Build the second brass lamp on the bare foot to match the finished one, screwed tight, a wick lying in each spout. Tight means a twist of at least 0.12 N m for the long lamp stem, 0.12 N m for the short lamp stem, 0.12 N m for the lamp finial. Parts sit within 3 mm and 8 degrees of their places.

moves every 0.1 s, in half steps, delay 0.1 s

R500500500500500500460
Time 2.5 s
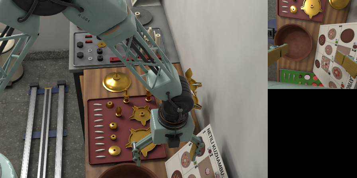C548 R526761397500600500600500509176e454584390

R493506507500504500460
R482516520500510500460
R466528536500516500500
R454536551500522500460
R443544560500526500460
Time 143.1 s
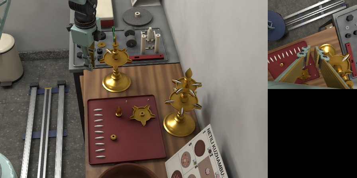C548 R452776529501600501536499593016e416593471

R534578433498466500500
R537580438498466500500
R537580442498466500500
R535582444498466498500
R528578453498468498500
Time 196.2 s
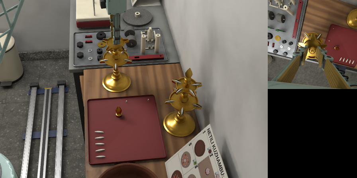C548 R481750552500600500522500402041e426598472

hold
R500480500
R500458498
R500438486500492500500
R501438472500484500500
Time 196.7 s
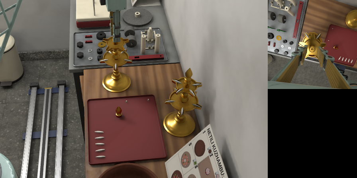C548 R481746552500600500522500402040e424597471

R502452446500476500500
R505470424498470500500
R507496406498468502500
R507520402498466502503
R506546408498464502500
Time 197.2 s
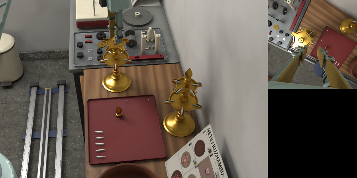C548 R482735536500600501543501410040e421586457

R503564418498464500500
R504580430496466500500
R503586436496466500500
R505592442496464500500
R502592446498464500500
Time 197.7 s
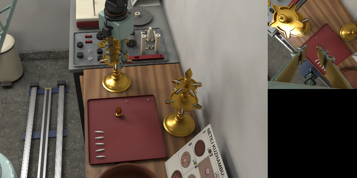C548 R483756514500600501573501432043e426586452

R502594450498464498500
R503594452498466498500
R503594456500466498500
R503594458500466500500
R500586464500468500500
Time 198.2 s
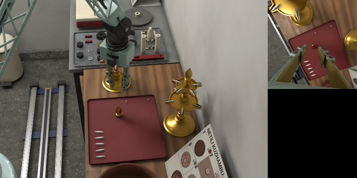C548 R484781501499600500591501459043e438595457

R501574474500474498500
R500556482500482498500
R501540492498490498500
R500522498
R500506500
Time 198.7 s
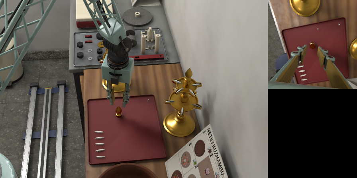C548 R484798496499600500597500477043e448605462

hold
hold
R500532500
R500560500
R500572500
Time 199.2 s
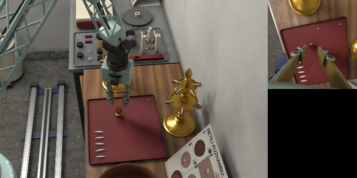C548 R484802496500600499597500477043e449607463

R500560498
R500550500502500498500
R500544500
R498528500
R500514500
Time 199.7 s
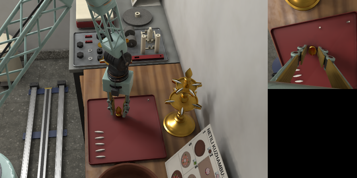C548 R484816496500600499597500477043e457619470

hold
R500500500
R500500500500500500460
R500502500500500500460
R500500500500500500460
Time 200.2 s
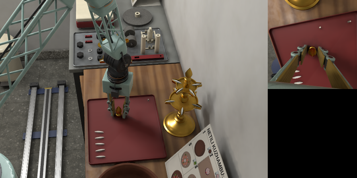C548 R484817496500600500597500477042e458620471

R500500500500500500463
hold
hold
hold
hold
R500478500
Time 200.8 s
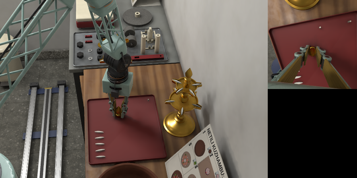C548 R484818496500600500597500477026e458621471

R500454500500498500500
R498424502500488500500
R499408506500476500500
R499394510498468502500
R500390518498464502500
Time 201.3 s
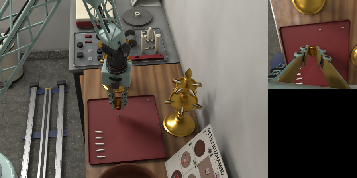C548 R484801496501600501599499489026e451610465

R499394526498462502500
R498396534500460502500
R499398542500460502500
R498402550500462502500
R497408560500462500500
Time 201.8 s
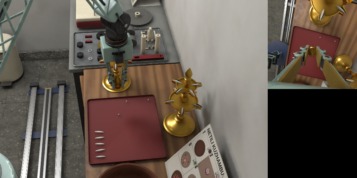C548 R483772505500600500597500524026e436593456

R496412568500462500500
R496418574500462500500
R497422580500460502500
R496426584502460502500
R496428584502462500500
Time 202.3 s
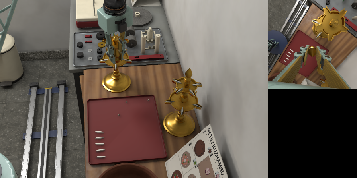C548 R482750523500600499582501557026e426588456

R496430584502462500500
R494432584502462500500
R497444582502466500500
R496460574502470500500
R498494556504476500500
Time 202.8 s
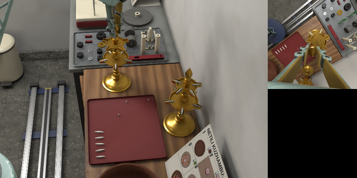C548 R481732545500600499559501581026e421589462

R500524538504480500500
R500538520504486500500
R499538510502490500500
R500522502
R500506500
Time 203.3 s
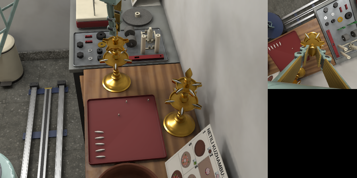C548 R481739552500600499546501589026e423594469

hold
hold
R500506500
R500510500
R500516500
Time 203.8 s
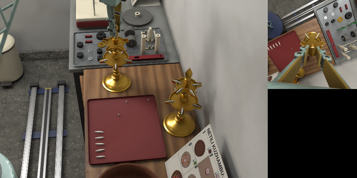C548 R481740552500600500546500589026e423595469

R500518500
R500516500
R500512500
hold
hold
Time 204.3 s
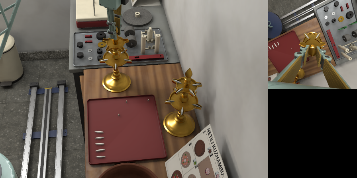C548 R481743552500600500546500589026e424596470

R500504500500534500500
R500504500500568500500
R500504500500582500500
R500504500500582500500
R500504500500584500500
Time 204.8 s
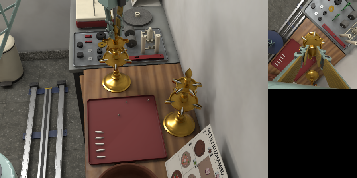C548 R481743552500600500582500558026e424596470

R500504500500584500500
R500504500500584500500
R500502500500582500500
R500502500500582500500
R500502500500582500500
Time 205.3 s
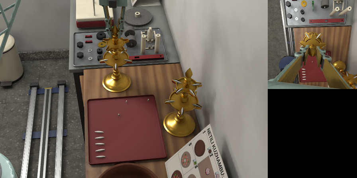C548 R481743552500600500599500485026e424596470

R500502500500582500500
R500502500500582500500
R500502500500582500500
R500502500500582500500
R500502500500582500500
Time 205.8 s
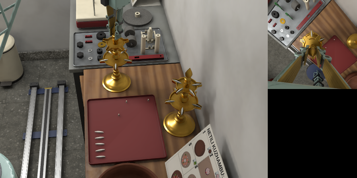C548 R481743552500600500560500420026e424596470

R500502500500582500500
R500502500500582500500
R500502500500582500500
R500502500500582500500
R500502500500582500500
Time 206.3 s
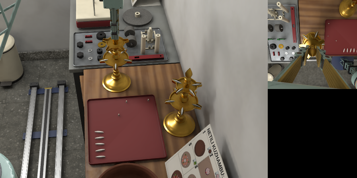C548 R481743552500600500495500400026e424596470

R500502500500580500500
R500502500500582500500
R500502500500582500500
R500502502500582500500
R500502502500582500500
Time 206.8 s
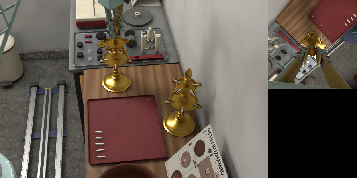C548 R481743552500600500422500437026e424596470

R500502500500582500500
R500502500500582500500
R500502500500580500500
R500502502500582500500
R500502502500576500500
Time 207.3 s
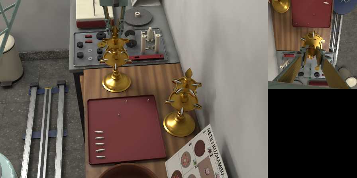C548 R481743552500600500400500501026e424596470

R500502502500548500500
hold
hold
hold
R500502500500498500511
hold
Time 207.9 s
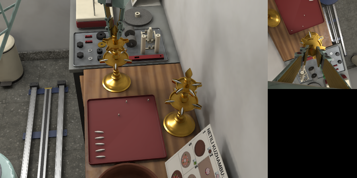C548 R481743552500600500407500538026e424596470

hold
hold
R500500500500482500500
R500500500500450500500
R500500500500426500500
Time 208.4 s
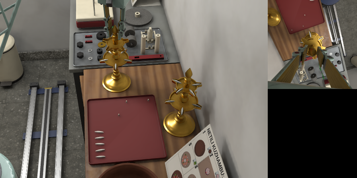C548 R481744552500600500405500533038e424596470

R500500500500418500500
R500500500500416500500
R500500500500418500500
R500500500500418500500
R500500500500418500500
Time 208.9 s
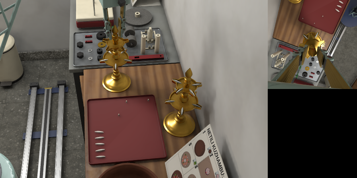C548 R481744552500600500408500461038e424596470

R500500500500418500500
R500500500500420500500
R502500500500418500500
R502500500500418500500
R500500500500418500500
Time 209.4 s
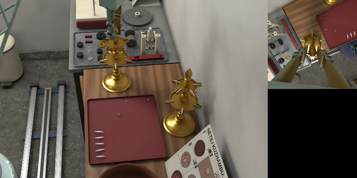C548 R481744552500600500454500411038e424596470

R498500500500420500500
R500500500500420500500
R500500500500418500500
R500500500500418500500
R500500500500418500500
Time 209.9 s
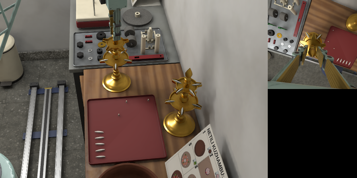C548 R481744552500600500536500407038e424596470

R500500500498418500500
R500500500498418500500
R500500502500420500500
R500500500500418500500
R500500500500418500500
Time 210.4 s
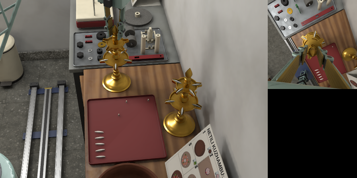C548 R481744552500600500591500458038e424596470

R500500500500420500500
R500500500500418500500
R500500500500418500500
R500500500500418500500
R500500500500418500500
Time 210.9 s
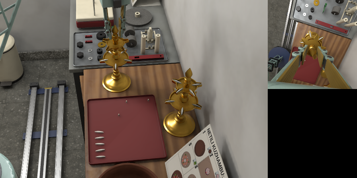C548 R481744552500600500594500533038e424596470

R500500500500418500500
R500500500500418500500
R500500500500418500500
R500500500500420500500
R500500500500420500500
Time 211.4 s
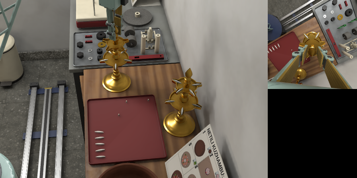C548 R481744552500600500544500590038e424596470

R500500500500418500500
R500500500500418500500
R500500500500418500500
R500500500500418500500
R500500500500420500500
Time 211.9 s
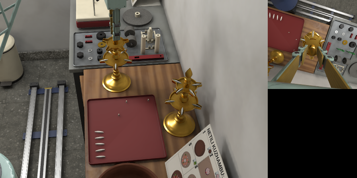C548 R481744552500600500469500595038e424596470

R500500500500438500500
R500500500500470500500
R500500500500492500500
hold
R500500500500502500462
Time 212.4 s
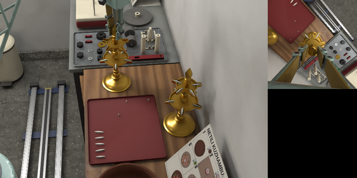C548 R481744552500600500431500573038e424596470

hold
hold
hold
hold
hold
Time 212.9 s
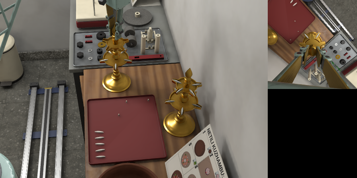C548 R481744552500600500432500573027e424596470

R500500500500518500500
R500500500500550500500
R500500500500574500500
R500500500500582500500
R500500500500582500500
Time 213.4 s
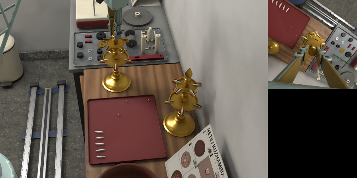C548 R481744552500600500458500591027e424596470

R500500500500580500500
R500500500500582500500
R500500500500582500500
R500500502500582500500
R500500502500582500500
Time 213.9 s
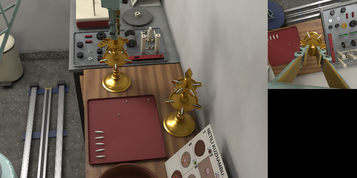C548 R481744552500600500534500594027e424596470

R500500502500582500500
R500500502500582500500
R500500502500580500500
R500500502500582500500
R500500502500582500500
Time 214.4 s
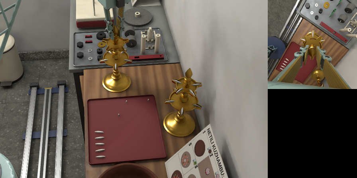C548 R481744552500600500589500545027e424596470

R500500502500582500500
R500500502500582500500
R500500502500582500500
R500500502500580500500
R502500502500580500500
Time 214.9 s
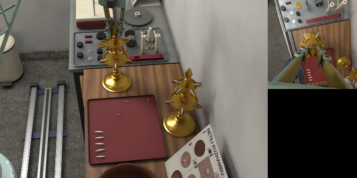C548 R481744552500600500597500477027e424596470

R502500502500582500500
R502500502500582500500
R500500502500582500500
R502500502500582500500
R502500502500582500500
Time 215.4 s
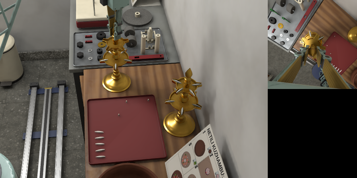C548 R480744552500600500547500412027e424596470

R502498500500582500500
R502498500500580500500
R502498500500580500500
R502498500500582500500
R502498500500582500500
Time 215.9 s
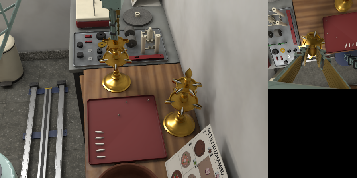C548 R480744552500600500473500404027e424596470

R502498500500582500500
R502498500500582500500
R502498500500582500500
R500498500500582500500
R500498500500580500500
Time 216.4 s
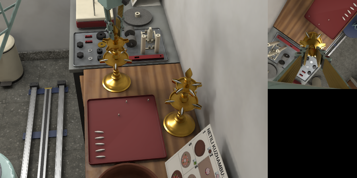C548 R481744552500600500414500450027e424596470

R500498500500582500500
R500498500500582500500
R500498500500582500500
R500498500500564500500
R500498500500530500500
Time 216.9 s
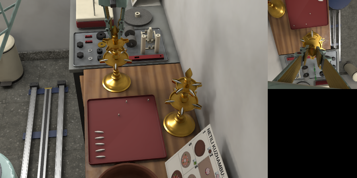C548 R481744552500600500401500516027e424596470

hold
R500498500500500500500
hold
R500498500500500500511
hold
hold
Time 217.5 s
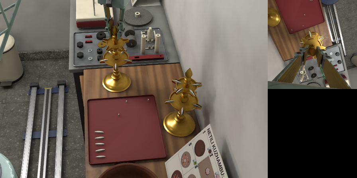C548 R481744552500600500407500537035e424596470

hold
R500500500500482500500
R500500500500450500500
R500500500500426500500
R500502500500418500500
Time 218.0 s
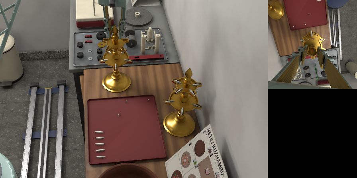C548 R481744552500600500401500513038e424596470

R500500500500418500500
R500500500500418500500
R500500500500418500500
R500500500500418500500
R500500500500418500500
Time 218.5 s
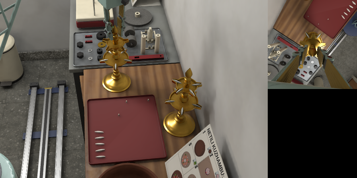C548 R481744552500600500420500440038e424596470

R500500500500418500500
R500500500498418500500
R500500500498418500500
R500500500500420500500
R500500498500420500500
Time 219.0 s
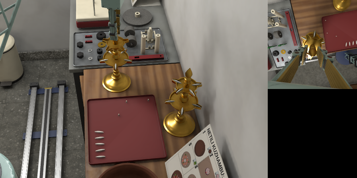C548 R481744553500600500484500401038e424596470

R500500500500418500500
R500500502500418500500
R500500500500418500500
R500500498500420500500
R500500500500420500500
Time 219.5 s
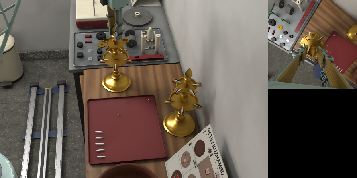C548 R481744552500600500557500418038e424596470

R500500500500418500500
R500500500500418500500
R500500500500420500500
R500500500500420500500
R500500500500418500500
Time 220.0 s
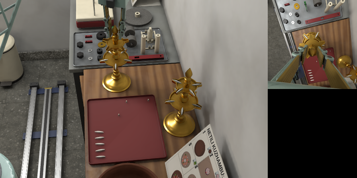C548 R481744552500600500598500480038e424596470

R500500500500418500500
R500500500500420500500
R500500500500418500500
R500500500500418500500
R500500500500420500500
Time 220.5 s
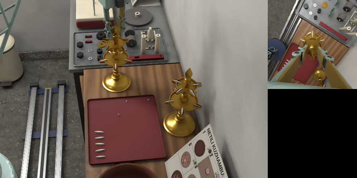C548 R481744552500600500584500554038e424596470

R500500500500420500500
R500500500500418500500
R500500500500418500500
R500500500500418500500
R500500500500418500500
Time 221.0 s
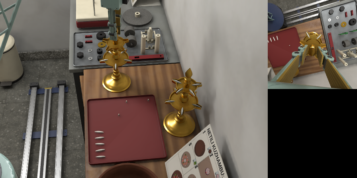C548 R481744552500600500523500597038e424596470

R500500500500420500500
R500500500500420500500
R500500500500418500500
R500500500500418500500
R500500500500436500500
